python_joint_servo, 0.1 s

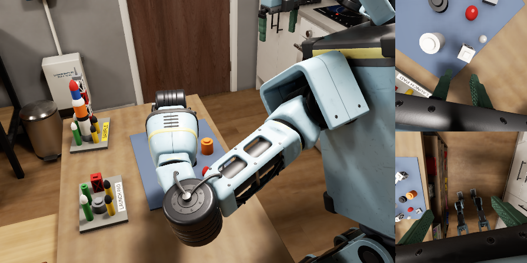R joints 121 8 -67 87 100 -114 83, 432 2 344, 0 0 -100, 0 -100 0, 110. L joints -23 71 46 131 80 -101 -49, 287 469 112, 0 2 -100, -97 -25 -1, 35. Torso joints 460. Base. Camera -395 772 768, 71 -39 -58, -52 -85 -6
right.servo_j([2.103, 0.138, -1.173, 1.519, 1.748, -1.995, 1.456])
right.gripper.move(0.110)
left.servo_j([-0.397, 1.245, 0.803, 2.281, 1.388, -1.757, -0.857])
left.gripper.move(0.035)
torso.move(0.460)
base.move(0.000, 0.000, 0.000)

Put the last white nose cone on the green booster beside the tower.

left.servo_j([-0.393, 1.286, 0.719, 2.402, 1.390, -1.706, -0.694])
